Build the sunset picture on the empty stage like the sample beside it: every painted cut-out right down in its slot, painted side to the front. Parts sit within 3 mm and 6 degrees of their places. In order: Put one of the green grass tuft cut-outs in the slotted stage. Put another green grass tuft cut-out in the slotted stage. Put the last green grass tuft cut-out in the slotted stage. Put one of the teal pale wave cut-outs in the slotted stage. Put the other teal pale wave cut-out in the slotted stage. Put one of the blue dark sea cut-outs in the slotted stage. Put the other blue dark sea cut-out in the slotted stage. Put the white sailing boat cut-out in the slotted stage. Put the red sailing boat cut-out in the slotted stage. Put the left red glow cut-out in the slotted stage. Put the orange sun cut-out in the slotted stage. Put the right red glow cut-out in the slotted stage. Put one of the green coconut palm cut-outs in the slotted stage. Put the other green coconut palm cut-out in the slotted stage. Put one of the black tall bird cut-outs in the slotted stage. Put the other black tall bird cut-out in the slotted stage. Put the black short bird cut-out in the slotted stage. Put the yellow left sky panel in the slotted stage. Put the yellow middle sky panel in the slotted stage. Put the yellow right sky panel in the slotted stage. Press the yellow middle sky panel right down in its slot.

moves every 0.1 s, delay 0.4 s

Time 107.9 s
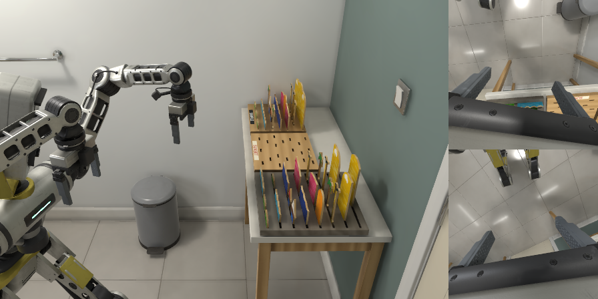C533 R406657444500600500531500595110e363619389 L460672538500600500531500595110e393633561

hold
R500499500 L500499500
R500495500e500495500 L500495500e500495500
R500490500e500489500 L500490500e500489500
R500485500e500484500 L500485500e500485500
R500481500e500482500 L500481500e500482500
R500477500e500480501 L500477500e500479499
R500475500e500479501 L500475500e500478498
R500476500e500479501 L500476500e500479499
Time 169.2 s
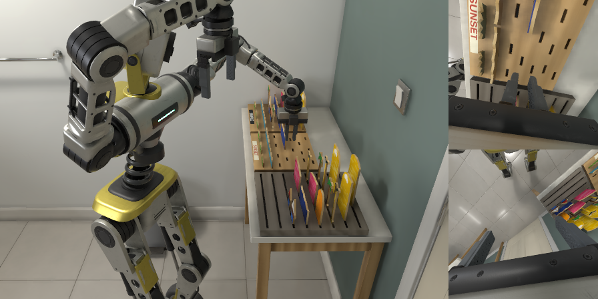C533 R493598466500600500546500589110e441560419 L559704580500600500600500501019e499617609

L501499444
L501502444e528529473
L501505445e528528468
L501507445
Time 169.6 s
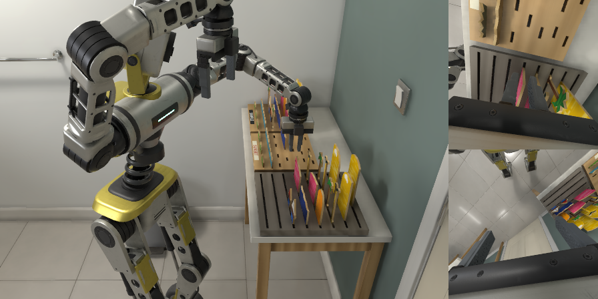C533 R493598466500600500546500589110e441560419 L560701556500600500600500501019e507627605

L500510446
L501510447
L501510452
L501511459
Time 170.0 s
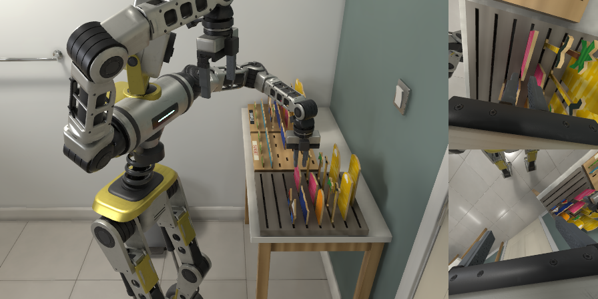C533 R493598466500600500546500589110e441560419 L561703532500600500600500501019e519641594

L500513473
L500513485
L500508495
L500503499
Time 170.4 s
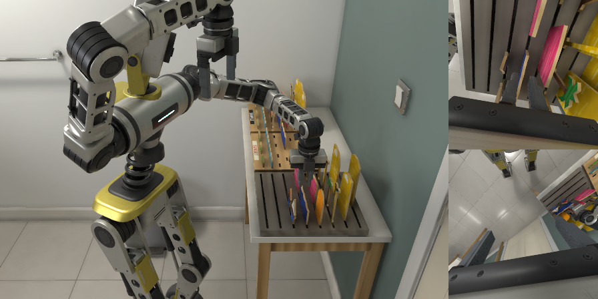C533 R493598466500600500546500589110e441560419 L562707510500600500600500501019e529652576

hold
hold
L500504501
L500509501
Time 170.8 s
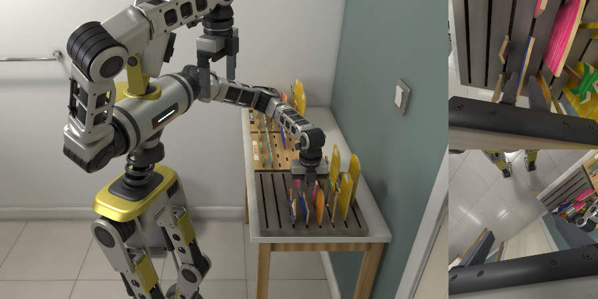C533 R493598466500600500546500589110e441560419 L562711504500600500600500501019e531655569

L500515500
L500517500
L500515500
L499510500
hold
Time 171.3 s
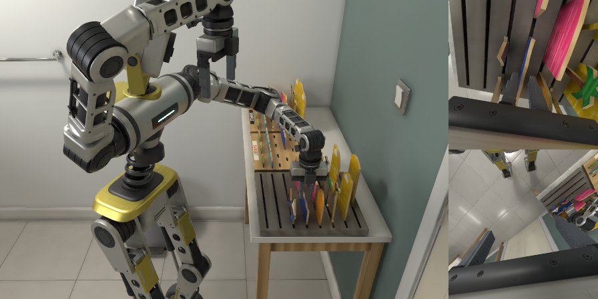C533 R493598466500600500546500589110e441560419 L562714504500600500600500501019e531656569

L500501500
L501500500500500500481
hold
hold
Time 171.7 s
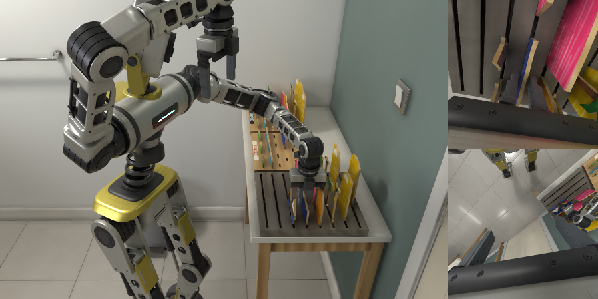C533 R493598466500600500546500589110e441560419 L562719504500600500600500501019e530658569

hold
L500499500
L500494500
L500487500
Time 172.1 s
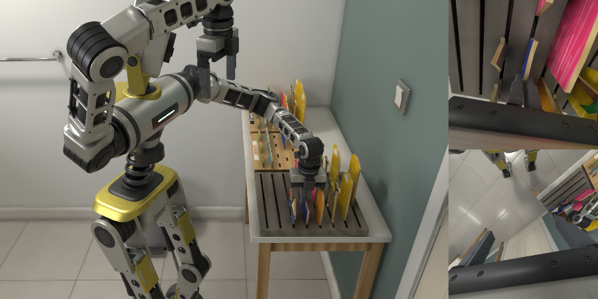C533 R493598466500600500546500589110e441560419 L562720504500600500600500501005e530658569

L500480500
L499474502
L498465508
L497459513
L495459519
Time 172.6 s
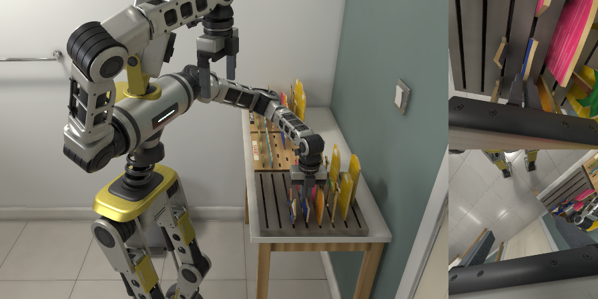C533 R493598466500600500546500589110e441560419 L562716504500600500600500501006e530657569

L493465525
L491480535
L490494543
L489505548
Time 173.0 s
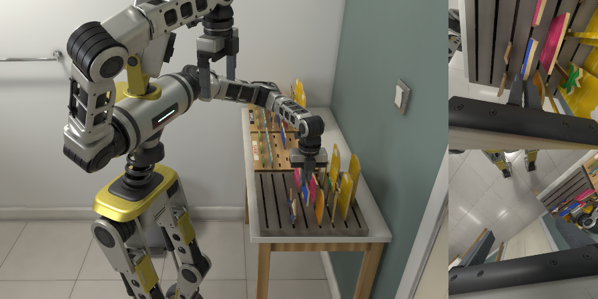C533 R493598466500600500546500589110e441560419 L561700508501600500600499501006e531652573

L489509549
L492512549
L496514550
L500516550
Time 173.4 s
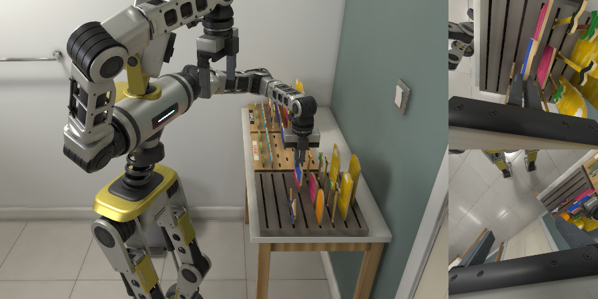C533 R493598466500600500546500589110e441560419 L556693524501600500600499501006e525645586

L503516550
L506515550
L508515550
L509515548
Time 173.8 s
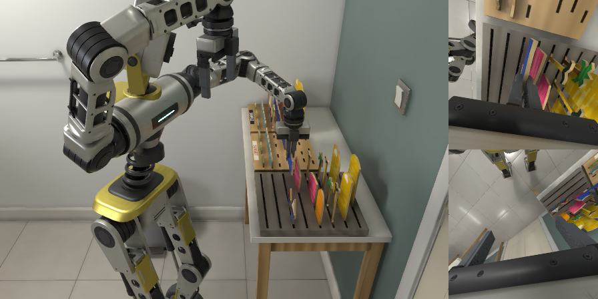C533 R493598466500600500546500589110e441560419 L553699546500600500600500501006e512633602

L508515545
L506514538
L504514528
L503513517
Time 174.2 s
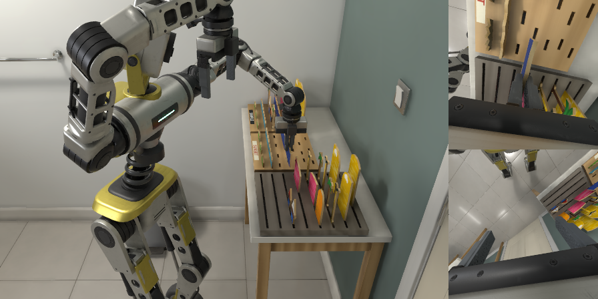C533 R493598466500600500546500589110e441560419 L555706568500600500600500501006e503622607

L502511508
L501506503
hold
hold
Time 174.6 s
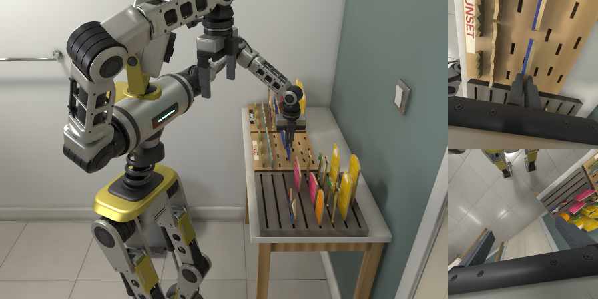C533 R493598466500600500546500589110e441560419 L557712582500600500600500501006e501619608

hold
L500501500
L500502500
L499504500
L500505500
L500505500
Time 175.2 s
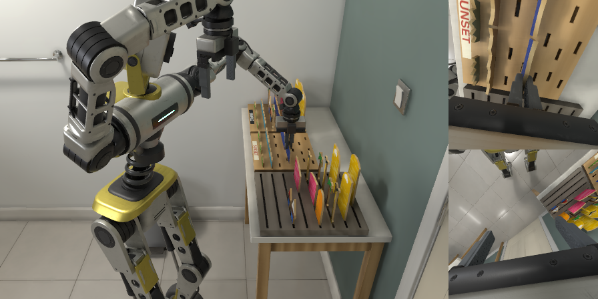C533 R493598466500600500546500589110e441560419 L558714584500600500600500501006e502620608

L500505500
L500506500
L500506500
L500505500
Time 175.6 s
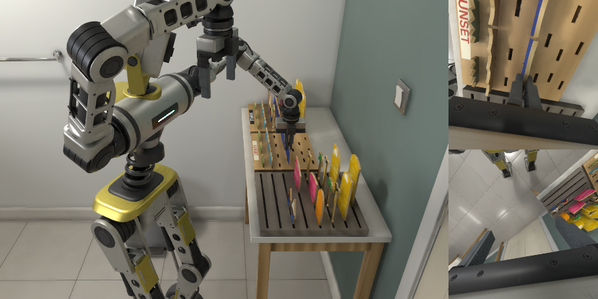C533 R493598466500600500546500589110e441560419 L558716584500600500600500501006e502621608

L500505500
hold
L500501500500500500513
hold
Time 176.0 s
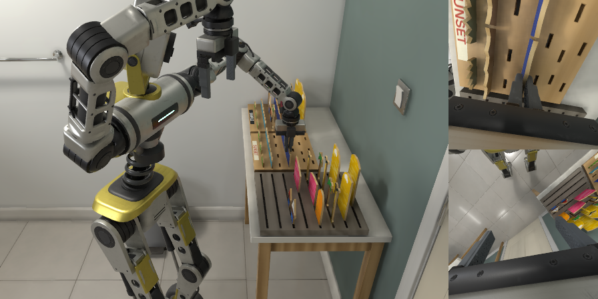C533 R493598466500600500546500589110e441560419 L558718584500600500600500501006e503622607

hold
hold
hold
hold
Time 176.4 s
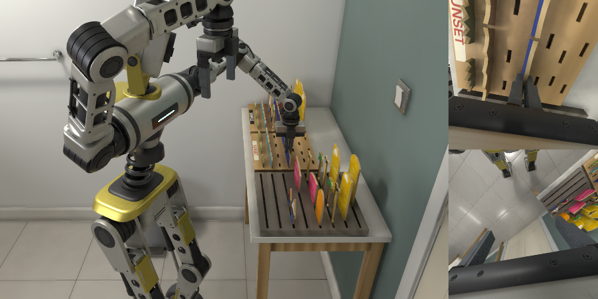C533 R493598466500600500546500589110e441560419 L558719584500600500600500501009e503623607

hold
hold
hold
hold
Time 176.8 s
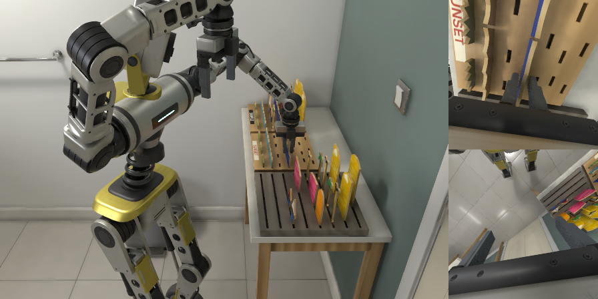C533 R493598466500600500546500589110e441560419 L558720584500600500600500501019e503623607

hold
hold
L500494500
L500486499
